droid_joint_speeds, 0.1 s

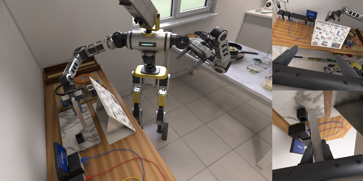R joints 60 64 -64 82 -78 47 144, 574 -326 212, 53 47 -71, -66 75 0, 24. L joints 23 62 26 131 -66 92 -2, 326 236 446, 40 -70 -59, -84 -54 8, 110. Torso joints 475. Base. Camera 1060 170 849, -74 -21 -64, -23 97 -5

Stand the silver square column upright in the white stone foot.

[0.19, -0.51, 0.06, -0.89, 0.09, 0.25, -0.44, 1.00, 0.00, 0.00, 0.01, 0.01, 0.00, 0.00, 0.00, 0.00, 0.000, 0.000, 0.000, 0.00]
